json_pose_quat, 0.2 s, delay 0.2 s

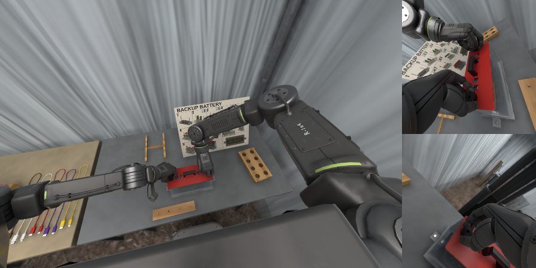R 374 -93 141, 0 0 -100, -99 -10 0, 16, tips 13 25 104, 21 53 104, 4 54 105, -8 34 53, -18 33 47. L 368 77 141, 0 0 -100, -56 83 0, 15, tips 13 -26 104, 20 -54 105, 1 -53 104, -8 -33 53, -18 -33 47. Base. Camera 128 -14 753, 59 -12 -80, -19 -98 0
{"right": {"position": [0.374, -0.093, 0.141], "rotation": [0.000, 0.743, -0.669, 0.001], "gripper": 0.016, "thumb": [0.013, 0.025, 0.104], "index": [0.021, 0.053, 0.104], "middle": [0.004, 0.054, 0.105], "ring": [-0.008, 0.034, 0.053], "little": [-0.018, 0.033, 0.047]}, "left": {"position": [0.368, 0.077, 0.141], "rotation": [0.002, -0.296, 0.955, -0.001], "gripper": 0.015, "thumb": [0.013, -0.026, 0.104], "index": [0.020, -0.054, 0.105], "middle": [0.001, -0.053, 0.104], "ring": [-0.008, -0.033, 0.053], "little": [-0.018, -0.033, 0.047]}, "base": [0.000, 0.000, 0.000]}

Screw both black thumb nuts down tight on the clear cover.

{"right": {"position": [0.374, -0.092, 0.142], "rotation": [0.000, 0.499, -0.867, -0.001], "gripper": 0.000, "thumb": [0.017, 0.060, 0.085], "index": [0.018, 0.037, 0.097], "middle": [0.005, 0.035, 0.095], "ring": [-0.008, 0.034, 0.049], "little": [-0.017, 0.034, 0.045]}, "left": {"position": [0.370, 0.079, 0.140], "rotation": [0.002, 0.014, 1.000, 0.002], "gripper": 0.000, "thumb": [0.018, -0.058, 0.087], "index": [0.017, -0.036, 0.098], "middle": [0.004, -0.036, 0.097], "ring": [-0.008, -0.033, 0.049], "little": [-0.018, -0.034, 0.045]}}
